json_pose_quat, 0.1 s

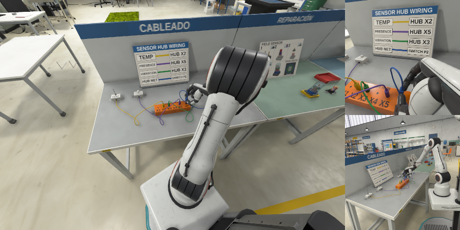R 467 -307 64, 25 55 -80, 92 -40 1, 1, tips 25 51 154, 26 82 157, 9 64 89, -14 61 79, -31 60 72. Base. Camera 5 113 659, 53 -35 -77, -55 -84 0
{"arm": {"position": [0.467, -0.307, 0.064], "rotation": [0.168, -0.792, -0.521, -0.269], "gripper": 0.001, "thumb": [0.025, 0.051, 0.154], "index": [0.026, 0.082, 0.157], "middle": [0.009, 0.064, 0.089], "ring": [-0.014, 0.061, 0.079], "little": [-0.031, 0.060, 0.072]}, "base": [0.000, 0.000, 0.000]}

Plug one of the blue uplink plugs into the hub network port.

{"arm": {"position": [0.466, -0.305, 0.064], "rotation": [0.160, -0.796, -0.524, -0.259], "gripper": 0.000, "thumb": [0.025, 0.056, 0.152], "index": [0.027, 0.077, 0.154], "ring": [-0.014, 0.062, 0.079], "little": [-0.030, 0.059, 0.072]}}
